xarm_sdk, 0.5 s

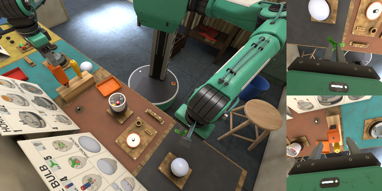R 717 -255 257, 0 1 -100, -25 -97 0, 70. L 734 358 170, 0 1 -100, -31 -95 -1, 11. Base. Camera 958 278 657, -52 -21 -83, -43 90 3
right.set_servo_cartesian([716.6, -254.9, 257.1, -179.7, 0.3, -14.3])
right.set_gripper_position(541)
left.set_servo_cartesian([733.6, 357.9, 169.7, -179.6, -0.1, -17.8])
left.set_gripper_position(88)
base.move(0.0, 0.0, 0.0)

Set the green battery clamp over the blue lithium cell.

right.set_servo_cartesian([716.9, -255.6, 256.8, -179.7, 0.3, -14.3])
left.set_servo_cartesian([720.1, 226.6, 183.0, -179.6, -0.3, -10.6])
left.set_gripper_position(0)
base.move(0.0, -0.1, 0.0)
